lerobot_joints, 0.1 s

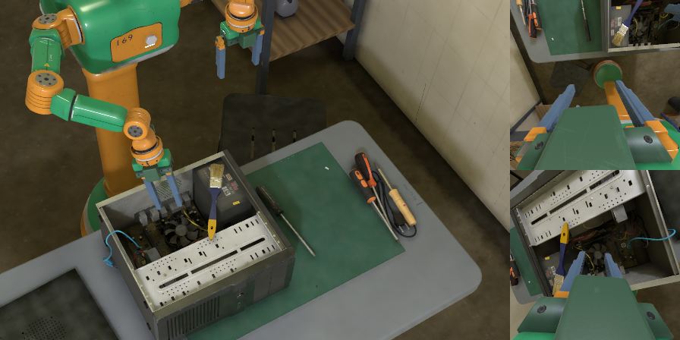R joints 105 29 -111 86 -91 60 -92, 487 -101 212, 35 11 -93, -44 -86 -27, 37. L joints 149 29 -125 82 138 -99 41, 346 156 405, 0 0 -100, 0 -100 0, 80. Torso joints 804. Camera 1364 -487 1690, -47 33 -81, 51 86 6
{"right_j1.pos": 104.8, "right_j2.pos": 29.2, "right_j3.pos": -111.5, "right_j4.pos": 86.1, "right_j5.pos": -90.5, "right_j6.pos": 60.1, "right_j7.pos": -92.3, "right_grip.pos": 46, "left_j1.pos": 149.1, "left_j2.pos": 29.2, "left_j3.pos": -124.7, "left_j4.pos": 82.0, "left_j5.pos": 138.0, "left_j6.pos": -98.9, "left_j7.pos": 40.6, "left_grip.pos": 100, "t1.pos": 803.8}

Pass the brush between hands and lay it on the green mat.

{"right_j1.pos": 101.5, "right_j2.pos": 18.6, "right_j3.pos": -110.1, "right_j4.pos": 76.3, "right_j5.pos": -92.2, "right_j6.pos": 58.2, "right_j7.pos": -84.5, "right_grip.pos": 46, "left_j1.pos": 149.1, "left_j2.pos": 29.3, "left_j3.pos": -124.7, "left_j4.pos": 81.9, "left_j5.pos": 138.0, "left_j6.pos": -98.9, "left_j7.pos": 40.6, "left_grip.pos": 100, "t1.pos": 803.7}
